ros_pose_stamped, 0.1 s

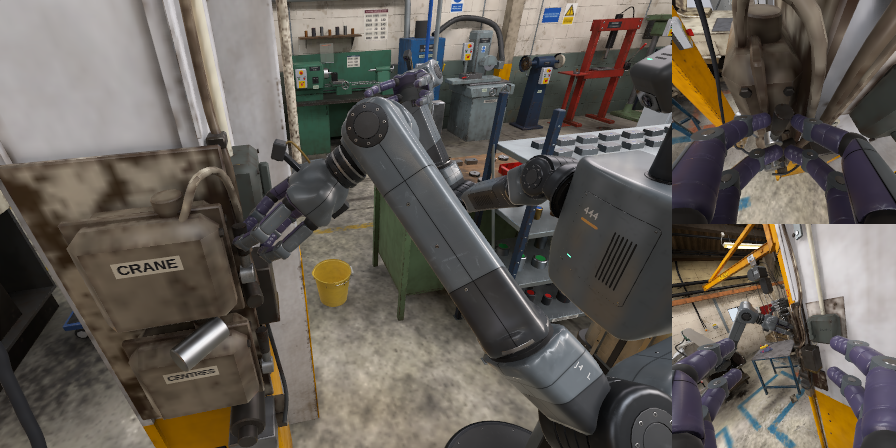R 423 -437 1670, 67 74 -5, 71 -66 -24, 121, tips 22 -72 176, 22 68 176, -22 68 176, -22 -68 176. L 789 -36 1553, 75 -17 -63, -20 -98 3, 23, tips 21 17 176, 22 -26 176, -22 -10 173, -22 10 173. Camera 738 450 1863, -14 -84 -52, -98 19 -4
right_pose: {position: {x: 0.4230, y: -0.4371, z: 1.6701}, orientation: {x: -0.692, y: -0.213, z: -0.591, w: 0.355}}
right_gripper: {position: 0.1208}
right_thumb: {thumb_x: 0.0221, thumb_y: -0.0717, thumb_z: 0.1760}
right_index: {index_x: 0.0221, index_y: 0.0684, index_z: 0.1760}
right_middle: {middle_x: -0.0221, middle_y: 0.0684, middle_z: 0.1760}
right_ring: {ring_x: -0.0221, ring_y: -0.0684, ring_z: 0.1760}
left_pose: {position: {x: 0.7885, y: -0.0362, z: 1.5527}, orientation: {x: 0.900, y: -0.085, z: 0.424, w: 0.055}}
left_gripper: {position: 0.0235}
left_thumb: {thumb_x: 0.0212, thumb_y: 0.0170, thumb_z: 0.1761}
left_index: {index_x: 0.0221, index_y: -0.0257, index_z: 0.1762}
left_middle: {middle_x: -0.0221, middle_y: -0.0102, middle_z: 0.1727}
left_ring: {ring_x: -0.0221, ring_y: 0.0100, ring_z: 0.1728}

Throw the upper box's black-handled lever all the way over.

right_pose: {position: {x: 0.4404, y: -0.4396, z: 1.6301}, orientation: {x: -0.710, y: -0.106, z: -0.575, w: 0.392}}
right_gripper: {position: 0.1048}
right_thumb: {thumb_x: 0.0221, thumb_y: -0.0652, thumb_z: 0.1760}
right_index: {index_x: 0.0221, index_y: 0.0569, index_z: 0.1760}
right_middle: {middle_x: -0.0221, middle_y: 0.0569, middle_z: 0.1760}
right_ring: {ring_x: -0.0221, ring_y: -0.0569, ring_z: 0.1760}
left_pose: {position: {x: 0.7599, y: -0.0232, z: 1.5674}, orientation: {x: 0.898, y: -0.079, z: 0.428, w: 0.060}}
left_gripper: {position: 0.0491}
left_thumb: {thumb_x: 0.0217, thumb_y: 0.0335, thumb_z: 0.1761}
left_index: {index_x: 0.0221, index_y: -0.0402, index_z: 0.1762}
left_middle: {middle_x: -0.0221, middle_y: -0.0298, middle_z: 0.1752}
left_ring: {ring_x: -0.0221, ring_y: 0.0301, ring_z: 0.1753}
